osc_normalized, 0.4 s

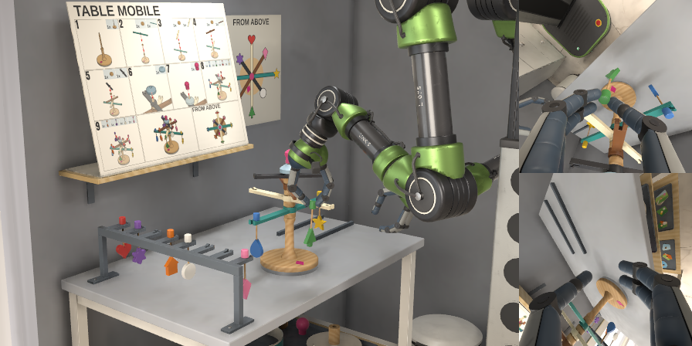R 326 -140 871, 70 3 -72, -70 26 -67, 37, tips 0 -28 145, 12 27 147, -12 26 147. L 363 137 975, 5 -23 -97, 75 66 -11, 11, tips 0 11 145, 12 -14 146, -12 -19 147. Base. Camera -534 1478 1405, 60 -77 -22, -79 -62 0

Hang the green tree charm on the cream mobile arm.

[0.000, 0.000, 0.000, 0.000, 0.000, 0.000, 0.41, 0.000, 0.000, 0.000, 0.000, 0.000, 0.000, 0.000, 0.000, 0.000, -0.045, -0.403, 0.030, -0.005, -0.009, 0.007, 1.00, 0.000, 0.000, 0.000, 0.000, 0.000, 0.000, 0.000, 0.000, 0.000, 0.000, 0.000, 0.000]
